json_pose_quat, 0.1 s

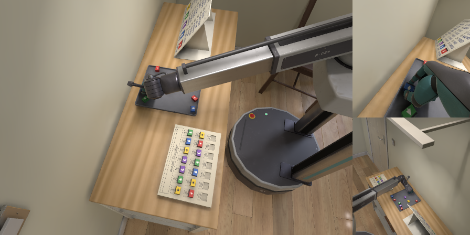R 823 236 24, 37 5 -93, 14 -99 0, 2, tips 15 34 123, 15 67 123, 6 36 87, -8 32 78, -18 32 70. Base. Camera 496 779 855, 14 -47 -87, -95 -31 1
{"arm": {"position": [0.823, 0.236, 0.024], "rotation": [0.011, -0.980, -0.068, -0.189], "gripper": 0.002, "thumb": [0.015, 0.034, 0.123], "index": [0.015, 0.067, 0.123], "middle": [0.006, 0.036, 0.087], "ring": [-0.008, 0.032, 0.078], "little": [-0.018, 0.032, 0.070]}, "base": [0.000, 0.000, 0.000]}

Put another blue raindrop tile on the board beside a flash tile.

{"arm": {"position": [0.823, 0.236, 0.028], "gripper": 0.000, "thumb": [0.016, 0.048, 0.117], "index": [0.017, 0.051, 0.120], "middle": [0.006, 0.034, 0.083], "ring": [-0.008, 0.031, 0.075], "little": [-0.017, 0.031, 0.067]}}
